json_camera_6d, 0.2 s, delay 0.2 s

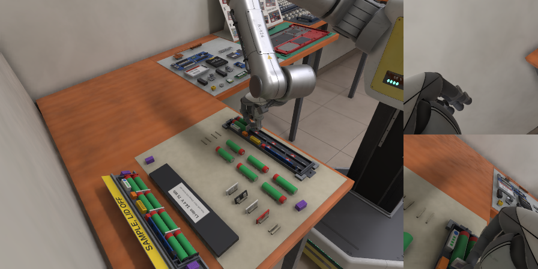R 156 -30 778, 7 71 70, -53 -56 63, 0, tips 19 43 122, 19 58 123, 7 48 68, -11 47 60. L 360 104 170, 10 75 65, 79 -46 41, 104, tips 9 10 133, 25 -112 135, 6 -113 135, -11 -113 131. Base. Camera 530, -10 -75 -65
{"right": {"position": [0.156, -0.030, 0.778], "rotation": [-0.842, 0.417, -0.342, -0.534, -0.562, 0.631], "gripper": 0.000, "thumb": [0.019, 0.043, 0.122], "index": [0.019, 0.058, 0.123], "middle": [0.007, 0.048, 0.068], "ring": [-0.011, 0.047, 0.060]}, "left": {"position": [0.360, 0.104, 0.170], "rotation": [-0.606, -0.477, 0.637, 0.790, -0.458, 0.408], "gripper": 0.104, "thumb": [0.009, 0.010, 0.133], "index": [0.025, -0.112, 0.135], "middle": [0.006, -0.113, 0.135], "ring": [-0.011, -0.113, 0.131]}, "base": [0.000, 0.000, 0.000]}

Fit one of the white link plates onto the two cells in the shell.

{"right": {"position": [0.156, -0.024, 0.784], "rotation": [-0.842, 0.416, -0.342, -0.534, -0.562, 0.631], "gripper": 0.000, "thumb": [0.018, 0.051, 0.118], "index": [0.020, 0.051, 0.120], "middle": [0.007, 0.048, 0.068], "ring": [-0.011, 0.047, 0.060]}, "left": {"position": [0.359, 0.104, 0.170], "rotation": [-0.606, -0.477, 0.637, 0.790, -0.458, 0.408], "gripper": 0.104, "thumb": [0.009, 0.010, 0.133], "index": [0.025, -0.112, 0.135], "middle": [0.006, -0.113, 0.135], "ring": [-0.011, -0.113, 0.131]}, "base": [0.000, 0.000, 0.000]}
